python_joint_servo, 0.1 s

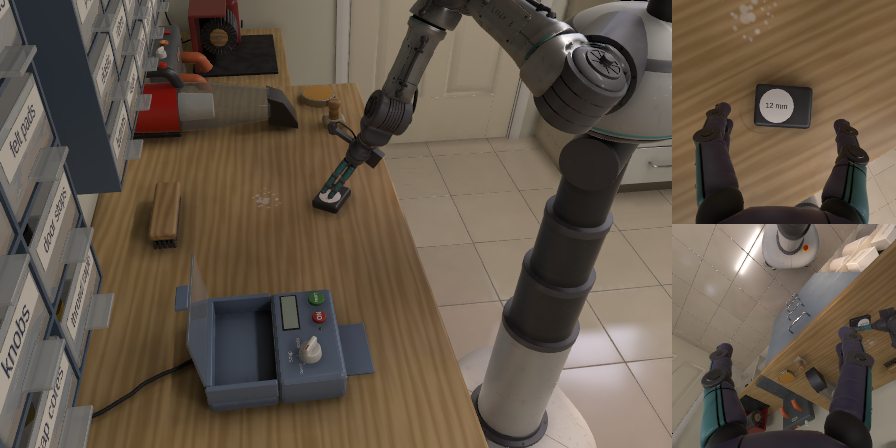R joints 159 17 48 111 -29 -69 -34, 254 -64 324, 0 0 -100, 0 100 0, 83, tips 0 -50 96, 8 49 97, -8 49 97. L joints 114 -22 -19 112 151 -25 -31, 373 205 61, 46 10 -88, 20 -98 0, 83, tips 0 49 96, 8 -48 97, -8 -48 97. Torso joints 408. Camera -146 927 697, 45 -62 -64, -80 -60 2
right.servo_j([2.768, 0.290, 0.845, 1.932, -0.504, -1.206, -0.599])
right.gripper.move(0.083)
right.move_thumb(0.000, -0.050, 0.096)
right.move_index(0.008, 0.049, 0.097)
right.move_middle(-0.008, 0.049, 0.097)
left.servo_j([1.992, -0.380, -0.325, 1.946, 2.629, -0.443, -0.532])
left.gripper.move(0.083)
left.move_thumb(0.000, 0.049, 0.096)
left.move_index(0.008, -0.048, 0.097)
left.move_middle(-0.008, -0.048, 0.097)
torso.move(0.408)

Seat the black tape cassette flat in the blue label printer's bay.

right.servo_j([2.769, 0.291, 0.845, 1.933, -0.504, -1.206, -0.599])
left.servo_j([1.887, -0.374, -0.355, 1.851, 2.656, -0.441, -0.531])
left.move_thumb(0.000, 0.048, 0.096)
left.move_index(0.008, -0.048, 0.096)
